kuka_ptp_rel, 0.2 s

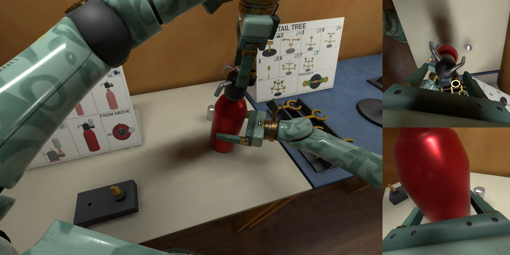R joints 63 36 -82 85 -37 38 -105, 506 -2 981, 11 97 -21, 99 -11 -1, 96. L joints 102 1 -70 65 145 -145 -142, 507 -10 1178, -1 1 -100, 99 11 -1, 84. Torso joints 365. Base. Camera 131 18 1397, 62 15 -77, 24 -97 0

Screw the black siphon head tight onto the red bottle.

R: GRIP(81.3)
L: PTP_REL {A1 4.08, A2 0.64, A3 -4.28, A4 -0.70, A5 1.78, A6 4.48, A7 11.54}
